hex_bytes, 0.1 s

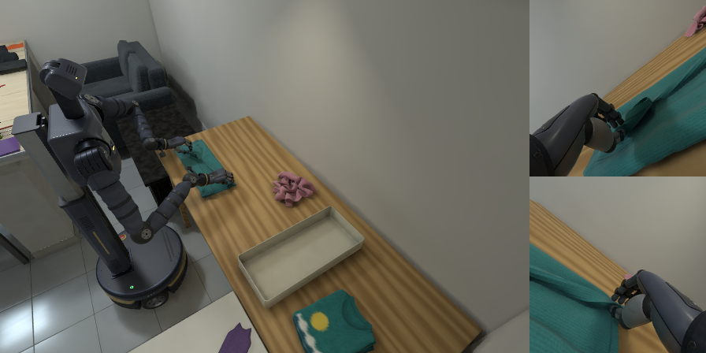R -200 1064 1068, 42 87 26, 73 -50 46, 9, tips 15 37 123, 21 60 125, 4 62 125, -13 64 123, -30 65 111. L -448 1061 1314, 42 87 27, -73 49 -46, 7, tips 15 -37 123, 21 -59 126, 4 -61 124, -14 -63 123, -30 -67 111. Base. Camera 1896, 0 69 72, 100 0 0

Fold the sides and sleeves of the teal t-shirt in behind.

8037F77F38008008008E98008008008088287F980180F8038008008008008008007F77FA7F08008008008C980080080080080080080080080080F7FC80280B80D802800800800
